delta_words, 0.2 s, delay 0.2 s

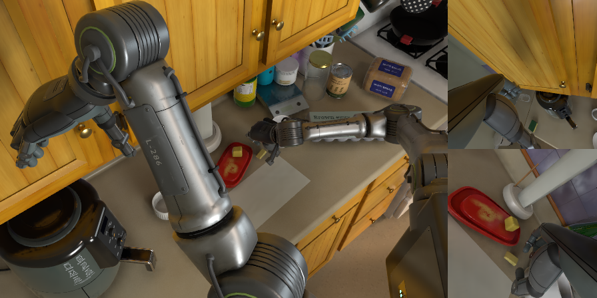R 141 1203 923, 19 95 23, -77 0 64, 22, tips 19 26 130, 20 80 129, 7 52 88, -12 48 78, -26 47 70. L -211 511 396, 3 100 1, 99 -2 -10, 114, tips 18 13 147, 25 -124 148, 5 -125 149, -15 -125 145, -33 -123 122. Camera 2151, 0 80 61, 100 0 0

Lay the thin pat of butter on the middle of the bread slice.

R left 1 down 2 tipaway 0 close 4t501504498i500500501m500500501r500500501l501500500 L right 1t500500500m500500500
